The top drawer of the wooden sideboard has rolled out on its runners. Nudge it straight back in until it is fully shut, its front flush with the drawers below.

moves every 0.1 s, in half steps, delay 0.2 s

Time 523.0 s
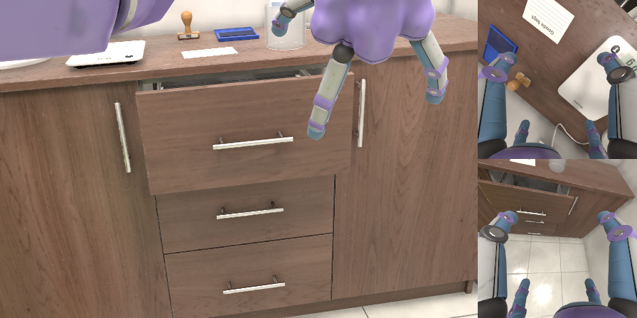C524 R537538408508566575585536460195t500390679i609500679m500609679r391500679 L439533561519596519504519402195t500610679i610500679m500390679r390500679

hold
R496510509498500501500
R487526522494500502500
R477546539488500503500
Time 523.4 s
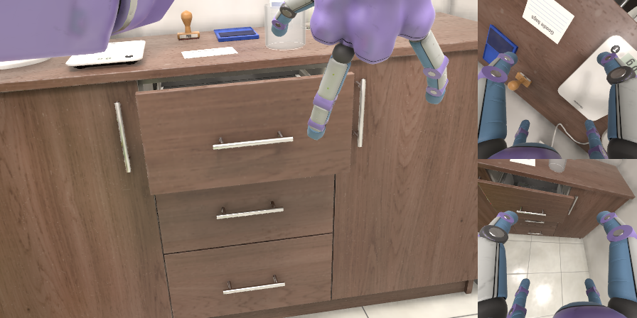C524 R537538408508566575585535460195t500390679i609500679m500609679r391500679 L439533561519596519504519402195t500610679i610500679m500390679r390500679

R470564553485502504500
R467572562483502505500
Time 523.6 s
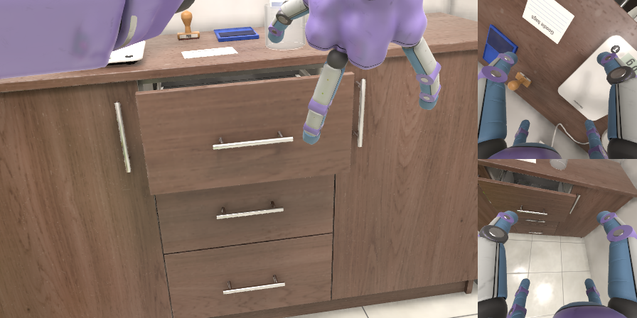C524 R535541411507568573584535459195t500390679i609500679m500609679r391500679 L439533561519596519504519402195t500610679i610500679m500390679r390500679

R466574567481502505500
R466572567481500505500
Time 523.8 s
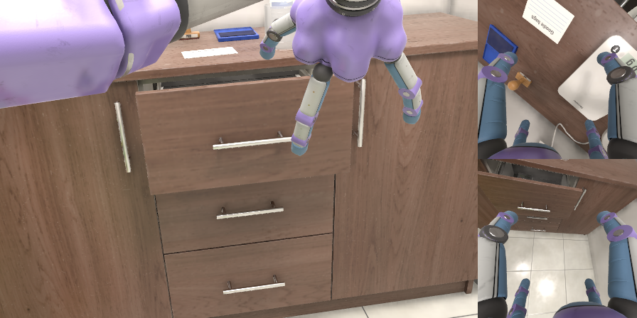C524 R533547415507571570584534457195t500390679i609500679m500609679r391500679 L439533561519596520504519402195t500610679i610500679m500390679r390500679

R464572567483500505500
R464570569482502503500
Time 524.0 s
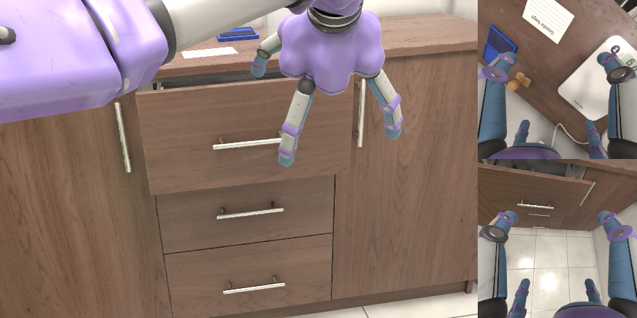C524 R529557424505577564583533454195t500390679i609500679m500609679r391500679 L439533561519596520504519402195t500610679i610500679m500390679r390500679

R465572571482502503500
R468568575485502504500
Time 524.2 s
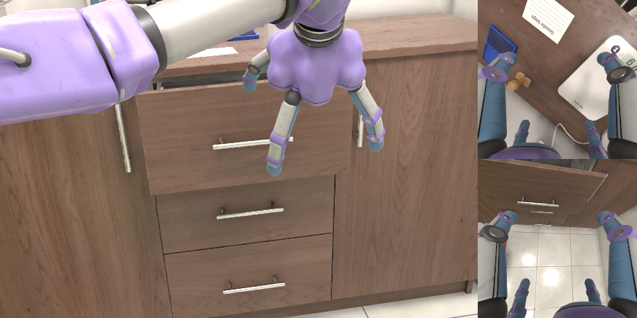C524 R525564430504580559582531452195t500390679i609500679m500609679r391500679 L439533561519596520504519402195t500610679i610500679m500390679r390500679

R465566573486500504500
R466562577486500502500
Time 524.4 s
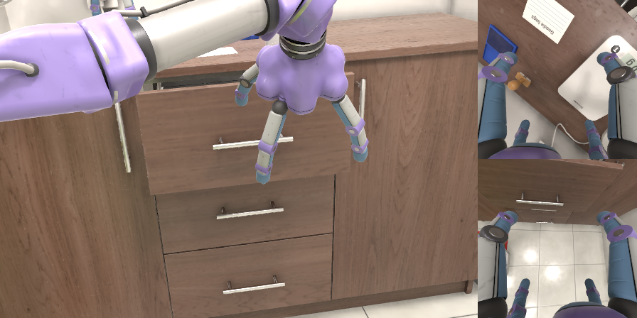C524 R521572438503584554582529450195t500390679i609500679m500609679r391500679 L439533561519596520504519402195t500610679i610500679m500390679r390500679

R467560581486502502500
R470554584488502503500
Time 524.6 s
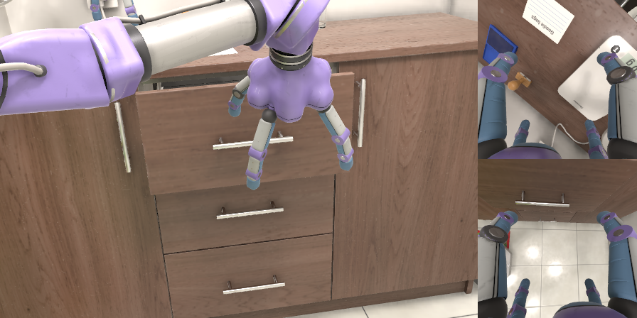C524 R518579446502586550581528449195t500390679i609500679m500609679r391500679 L439533561519596520504519402195t500610679i610500679m500390679r390500679

R473546588492502502500
R478532582494500500500
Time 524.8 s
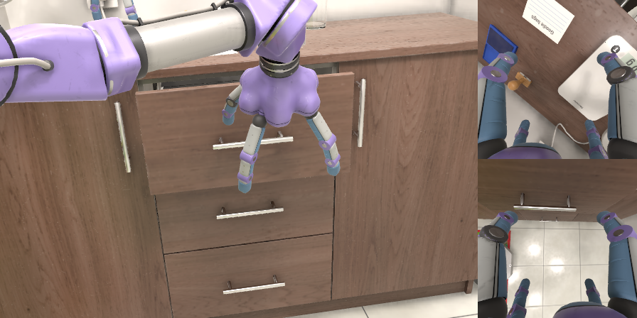C524 R514585454501589546581526447195t500390679i609500679m500609679r391500679 L439533561519596520504519402195t500610679i610500679m500390679r390500679

R483516571
R491504554
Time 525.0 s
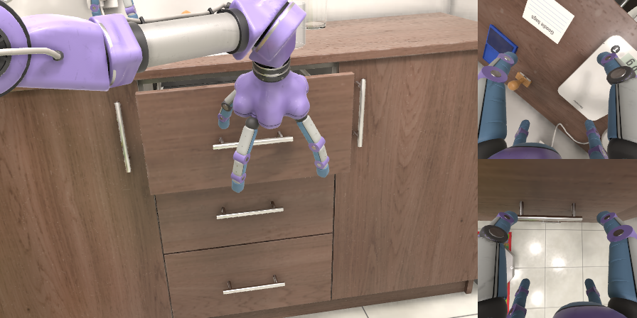C524 R511590463500590544580526446195t500390679i609500679m500609679r391500679 L439533561519596520504519402195t500610679i610500679m500390679r390500679

R494502539502502499500
R496502524
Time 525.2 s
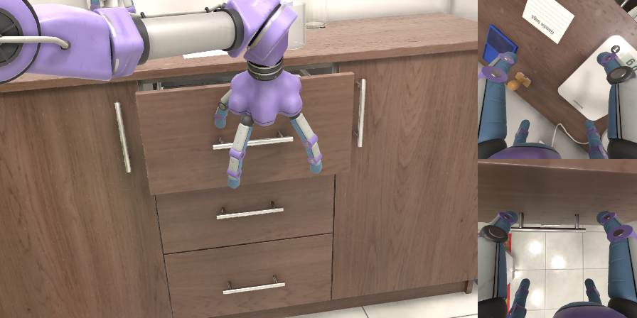C524 R510591470500591542581525446195t500390679i609500679m500609679r391500679 L439533561519596520504519402195t500610679i610500679m500390679r390500679

hold
Rt500497499i502496499
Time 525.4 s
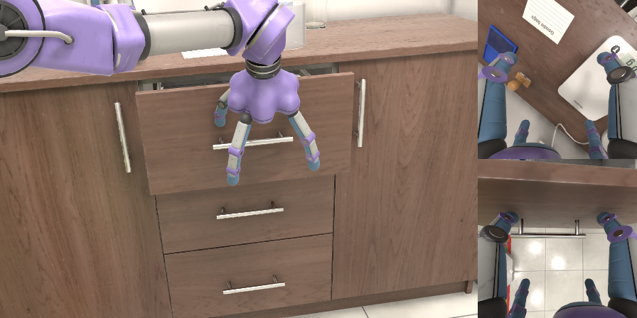C524 R510592472501590543581525446195t500392679i608502679m500609679r391500679 L439533560519596520504519402195t500610679i610500679m500390679r390500679

R499500513i503495499 L500500500
Rt500496499i504494499
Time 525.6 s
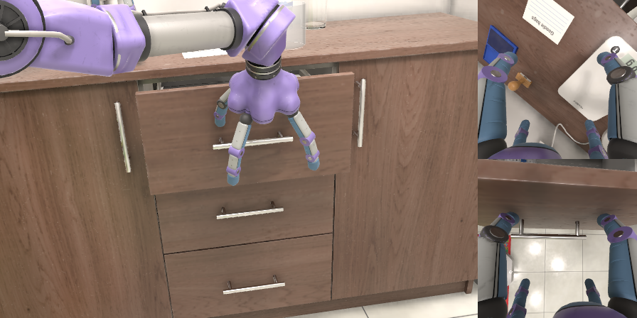C524 R510592473500590544581525447195t500393680i608504680m500609679r391500679 L440533560519596519504519402195t500610679i610500679m500390679r390500679

R498498517t500495499i504493499 L501502502
R496500534500504500500t500494498i505492499 L501502502
R494500555501504502500i505491498
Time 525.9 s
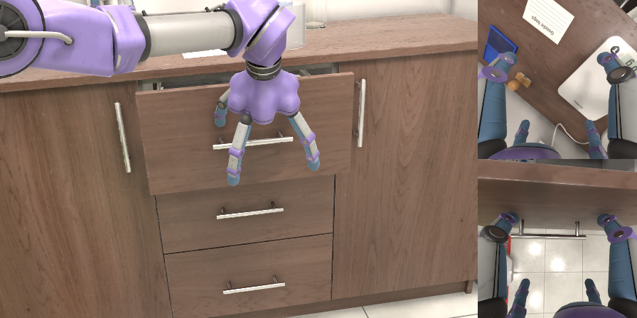C524 R510592473500590544581525448195t500393680i607504679m500609679r391500679 L439533560519596520504519402195t500610679i610500679m500390679r390500679

R489502577501504502500i506491498
R487500586501504502500t500494497i507490497
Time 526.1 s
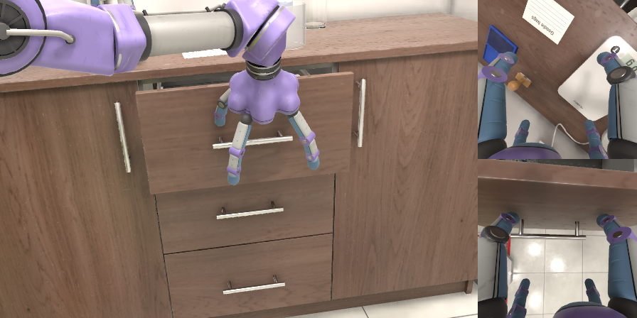C524 R510592475500589545582526448195t500393680i607504680m500609679r391500679 L439533560519596520504519402195t500610679i610500679m500390679r390500679

R488500588502504501500t500493498i507490497
R487500586t500493498i507489497
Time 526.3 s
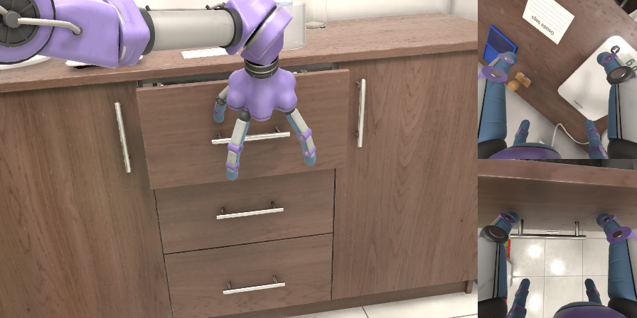C524 R509592481500589545581526448195t500392679i607503680m500609679r391500679 L439533560519596520504519402195t500610679i610500679m500390679r390500679

R488498580502502501500i507490497
R488496571i507490497
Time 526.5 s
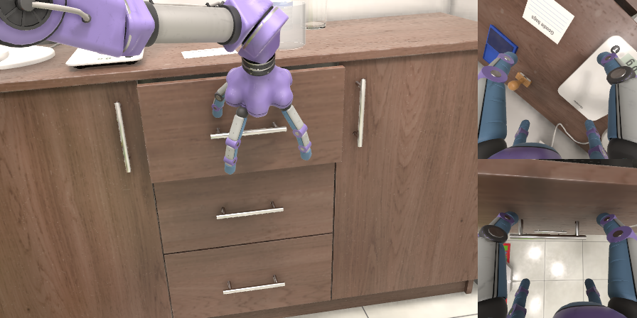C524 R508593489500588547581527448195t500391679i608502680m500609679r391500679 L439533560519596520504519402195t500610679i610500679m500390679r390500679

R489496554t500494497i508490497
R492496541
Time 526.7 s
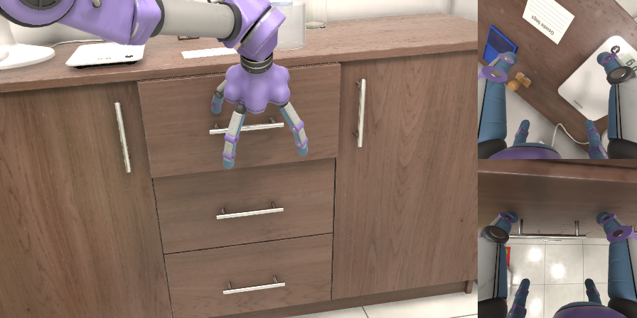C524 R507593495500588547581528448195t500391679i608501679m500609679r391500679 L439533561519596520504519402195t500610679i610500679m500390679r390500679

R494494533t500494497i508490496
R494494531i508491496
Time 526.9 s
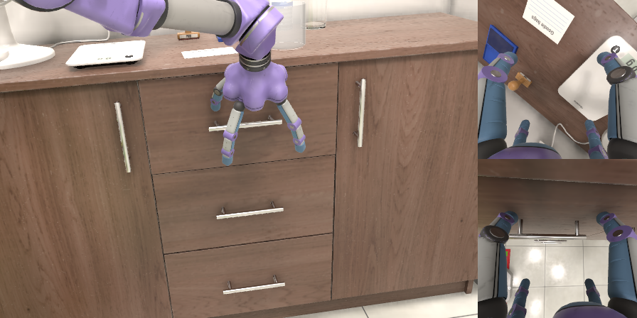C524 R506593499500588547581528448195t500390679i608500680m500609679r391500679 L439533561519596520504519402195t500610679i610500679m500390679r390500679

hold
Ri510490496
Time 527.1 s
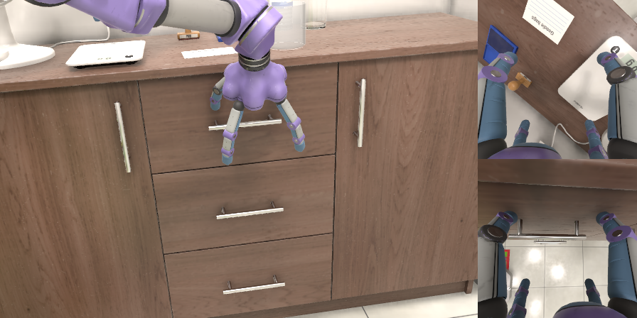C524 R507593500500588548581528448195t500390678i608501679m500609679r391500679 L440533560519596520504519402195t500610679i610500679m500390679r390500679

R494494526i510488496
Ri511488495
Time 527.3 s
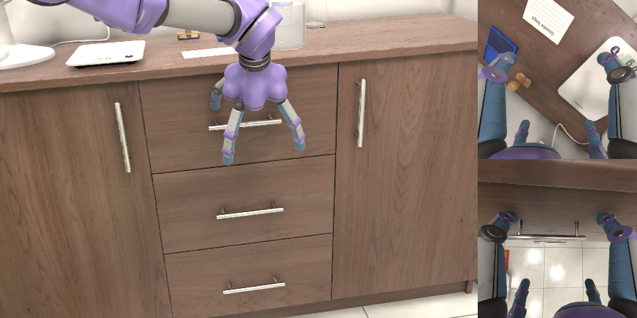C524 R507593500500587548581528449195t500391678i607502679m500609679r391500679 L440533560519596520504519402195t500610679i610500679m500390679r390500679

Ri512487495
R495494514
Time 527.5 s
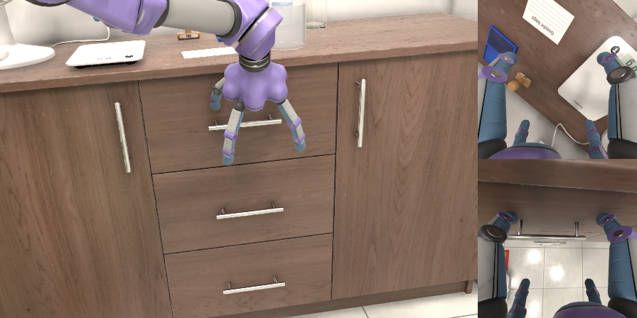C524 R507593500500587549582528449195t500391678i607502680m500609679r391500679 L439533560519596520504519402195t500610679i610500679m500390679r390500679

R499492490i513486495
R506486459t500493499
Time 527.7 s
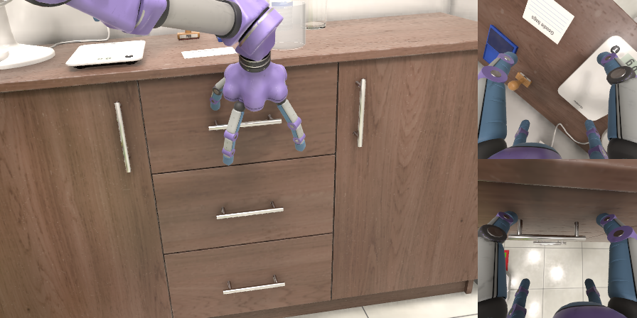C524 R507593500500587549581528449195t500391678i607502680m500609679r391500679 L439533560519596520504519402195t500610679i610500679m500390679r390500679

R514482428t500498500i511490495
R522480410t500504502i500502500 L500500500
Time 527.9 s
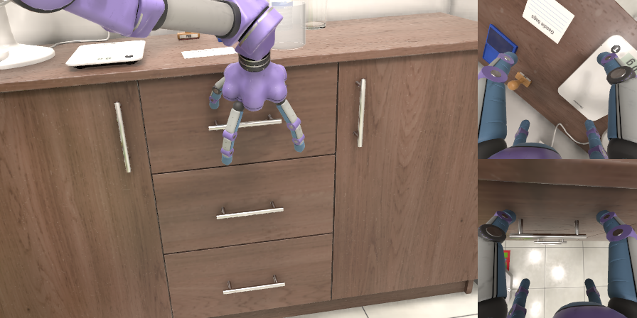C524 R506592498500588548580529448195t500386677i612495678m500609679r391500679 L439533561519596519504519402195t500610679i610500679m500390679r390500679

R528474408t500506502i493509503
R524472426i491510504
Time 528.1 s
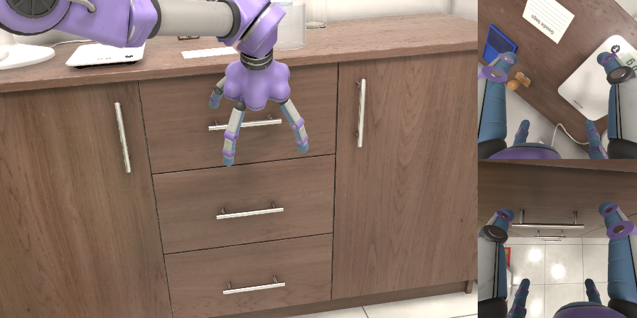C524 R508590490500588548580528448195t500385677i619489675m500609679r391500679 L439533561519596519504519402195t500610679i610500679m500390679r390500679

R521478445
R514486467 L500500500
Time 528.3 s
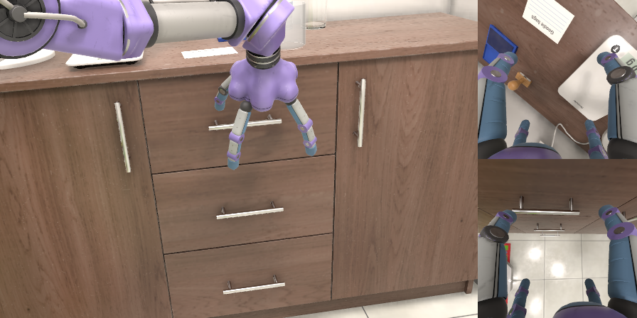C524 R511587481501588548580528448195t500389679i614496677m500609679r391500679 L439533561519596519504519402195t500610679i610500679m500390679r390500679

hold
hold
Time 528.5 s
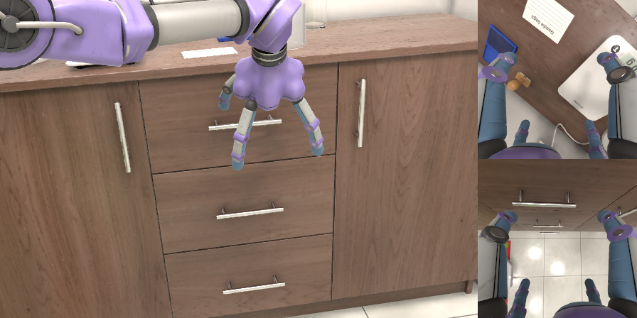C524 R513585476500588548580528448195t500390679i611499679m500609679r391500679 L439533561519596519504519402195t500610679i610500679m500390679r390500679

R500500500 L500500500
hold
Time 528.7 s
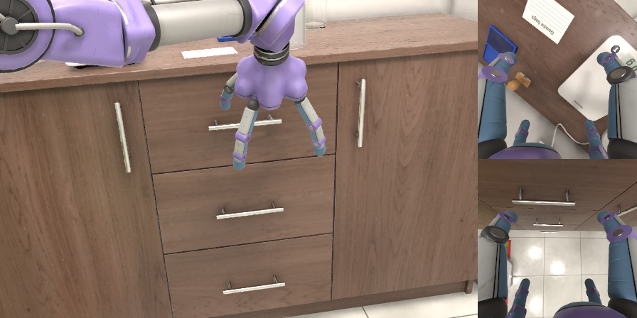C524 R513585476500588547580528448195t500390679i610500679m500609679r391500679 L439533561519596519504519402195t500610679i610500679m500390679r390500679

hold
hold
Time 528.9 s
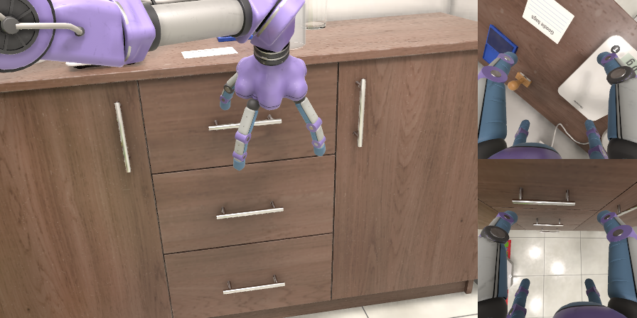C524 R513585476500588547580528448195t500390679i610500679m500609679r391500679 L439533561519596519504519402195t500610679i610500679m500390679r390500679

hold
hold
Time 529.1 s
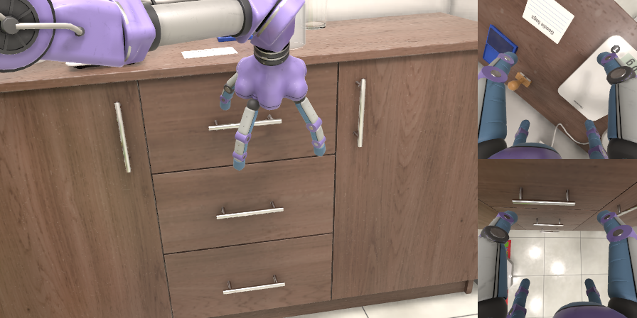C524 R513585476500588547580528448195t500390679i610500679m500609679r391500679 L439533561519596519504519402195t500610679i610500679m500390679r390500679

hold
hold
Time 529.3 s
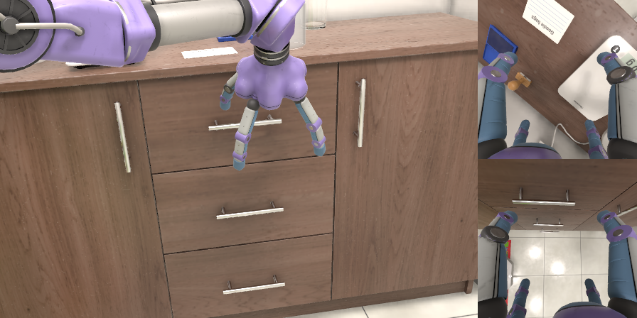C524 R513585476500588547580528448195t500390679i610500679m500609679r391500679 L439533561519596519504519402195t500610679i610500679m500390679r390500679

done
